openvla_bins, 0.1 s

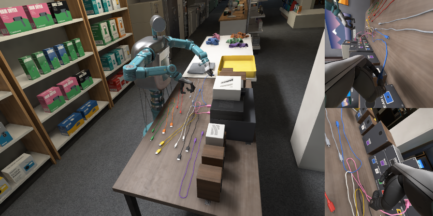R 189 -103 1395, 15 95 27, 98 -17 5, 18, tips 17 24 106, 17 70 108, 6 43 74. L 484 -309 1817, 68 71 20, 32 -53 79, 2, tips 18 -34 107, 18 -56 109, 7 -46 62. Base. Camera 830, -12 -84 -52

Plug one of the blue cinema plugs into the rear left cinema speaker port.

128 128 128 128 128 128 46 128 128 128 128 128 128 128 128 128 128 128 128 128 128 128 1 128 128 128 128 128 128 128 128 128 128 128 128
